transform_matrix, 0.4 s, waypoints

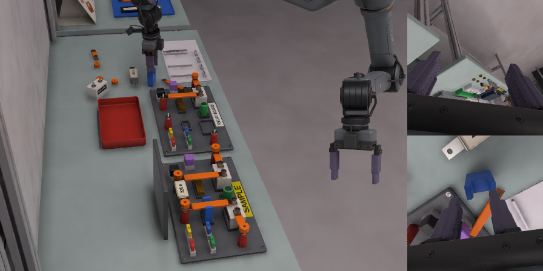R 250 -449 93, -2 1 -100, -81 -58 1, 41. L 363 505 237, 31 41 -86, -26 90 34, 94. Base. Camera 1332 897 1098, -57 -55 -61, -72 69 5
right matrix: 0.582 -0.813 -0.022 0.250 -0.813 -0.582 0.012 -0.449 -0.023 0.011 -1.000 0.093; gripper: 0.041
left matrix: -0.913 -0.263 0.311 0.363 -0.119 0.903 0.413 0.505 -0.389 0.340 -0.856 0.237; gripper: 0.094
base: 0.000 0.000 0.000

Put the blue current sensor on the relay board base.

right matrix: 0.574 -0.819 -0.004 0.246 -0.819 -0.574 -0.002 -0.460 0.000 0.005 -1.000 0.090
left matrix: -0.913 -0.263 0.311 0.363 -0.119 0.903 0.414 0.505 -0.389 0.341 -0.856 0.237
